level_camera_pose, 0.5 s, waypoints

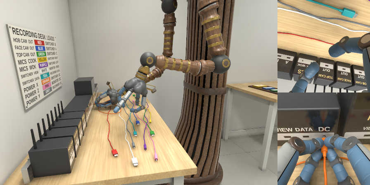R -329 392 1217, -92 38 -12, 18 65 73, 8, tips 0 -13 180, 15 -1 180, 1 14 180, -13 0 179. L -72 306 834, -42 91 -6, 85 37 -38, 33, tips 0 26 163, 146 0 158, 0 -26 163, -144 0 159. Base. Camera 436, -1 25 97, 100 3 0
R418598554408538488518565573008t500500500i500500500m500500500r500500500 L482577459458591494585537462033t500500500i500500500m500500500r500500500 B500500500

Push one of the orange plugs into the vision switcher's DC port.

R417598554409539488519565574000t500512493i482500490m499482490r514500492 Lt500501500i499500501r498500499
